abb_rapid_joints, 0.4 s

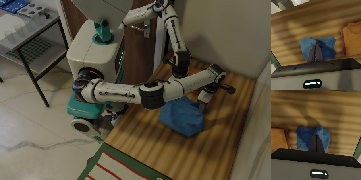R joints 111 16 -116 64 -63 82 67, 572 -125 126, 0 0 -100, -42 -91 0, 2. L joints 120 -3 -116 80 126 -72 44, 435 -59 126, 0 0 -100, 44 90 0, 4. Torso joints 292. Base. Camera 364 -786 1013, -12 63 -77, 98 18 -1
T_ROB_R: MoveAbsJ [111.2,15.9,-116.3,64.1,-63.1,81.9,66.7], vmax, fine, tool0;
T_ROB_R: g_MoveTo 2.3;
T_ROB_L: MoveAbsJ [120.2,-3.0,-115.6,79.9,126.3,-72.5,44.0], vmax, fine, tool0;
T_ROB_L: g_MoveTo 3.6;
Set_torso [292.4];
Set_base [0.0,0.0,0.0];

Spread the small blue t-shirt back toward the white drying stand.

T_ROB_R: MoveAbsJ [111.1,15.3,-116.1,63.3,-63.0,82.1,66.6], vmax, fine, tool0;
T_ROB_R: g_MoveTo 1.8;
T_ROB_L: MoveAbsJ [120.3,-2.6,-115.6,80.0,126.2,-72.7,43.7], vmax, fine, tool0;
T_ROB_L: g_MoveTo 4.7;
